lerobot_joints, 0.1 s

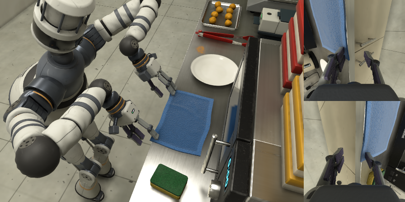R joints 146 38 77 137 -105 -82 11, 404 -112 -3, 62 0 -78, 78 0 62, 61. L joints 144 39 79 137 -105 -83 10, 407 112 -1, 62 -1 -78, -78 0 -62, 55. Torso joints 379. Camera 571 -555 711, -21 63 -75, 95 31 0
{"right_j1.pos": 146.0, "right_j2.pos": 37.8, "right_j3.pos": 76.6, "right_j4.pos": 137.4, "right_j5.pos": -104.5, "right_j6.pos": -81.9, "right_j7.pos": 11.3, "right_grip.pos": 51, "left_j1.pos": 143.8, "left_j2.pos": 38.8, "left_j3.pos": 79.0, "left_j4.pos": 137.1, "left_j5.pos": -105.3, "left_j6.pos": -83.3, "left_j7.pos": 9.6, "left_grip.pos": 46, "t1.pos": 378.9}

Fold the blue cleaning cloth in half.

{"right_j1.pos": 146.6, "right_j2.pos": 37.3, "right_j3.pos": 76.3, "right_j4.pos": 138.2, "right_j5.pos": -105.8, "right_j6.pos": -82.4, "right_j7.pos": 13.1, "right_grip.pos": 47, "left_j1.pos": 144.2, "left_j2.pos": 38.7, "left_j3.pos": 78.6, "left_j4.pos": 138.1, "left_j5.pos": -106.8, "left_j6.pos": -83.5, "left_j7.pos": 10.8, "left_grip.pos": 43, "t1.pos": 378.7}
